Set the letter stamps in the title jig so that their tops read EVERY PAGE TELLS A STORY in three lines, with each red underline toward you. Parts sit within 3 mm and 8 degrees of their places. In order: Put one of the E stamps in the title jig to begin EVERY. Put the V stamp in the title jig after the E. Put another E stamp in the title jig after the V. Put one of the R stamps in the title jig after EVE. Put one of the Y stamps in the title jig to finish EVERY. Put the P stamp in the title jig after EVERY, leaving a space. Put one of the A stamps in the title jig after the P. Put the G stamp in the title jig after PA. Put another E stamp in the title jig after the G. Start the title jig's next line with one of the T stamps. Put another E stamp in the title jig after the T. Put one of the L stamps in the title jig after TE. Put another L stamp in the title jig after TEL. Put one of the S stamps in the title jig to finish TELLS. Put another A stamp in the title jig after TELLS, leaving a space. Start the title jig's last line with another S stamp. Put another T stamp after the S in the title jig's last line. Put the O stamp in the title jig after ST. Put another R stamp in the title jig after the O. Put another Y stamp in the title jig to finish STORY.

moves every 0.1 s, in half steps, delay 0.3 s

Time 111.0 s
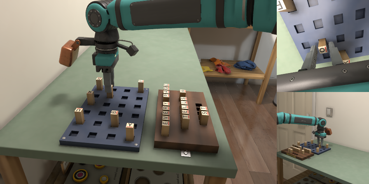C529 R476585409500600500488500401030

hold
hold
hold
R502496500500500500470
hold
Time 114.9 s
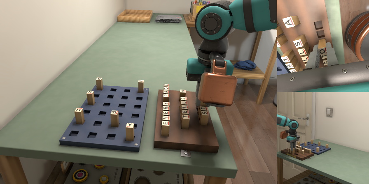C529 R547584381500600500599500488017

hold
R502500500500500500513
hold
hold
hold
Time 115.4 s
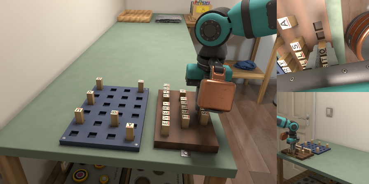C529 R547586381500600500599500488017

R502492498
R502470498
R498444502500502502500
R478434512500514502500
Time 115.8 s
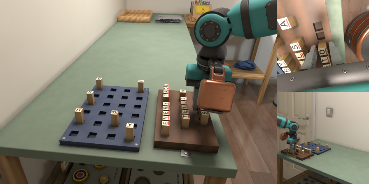C529 R547586381500600500599500488030

R451438526500528500500
R413458544500548500500
R384472560500564500500
R367484569500576500500
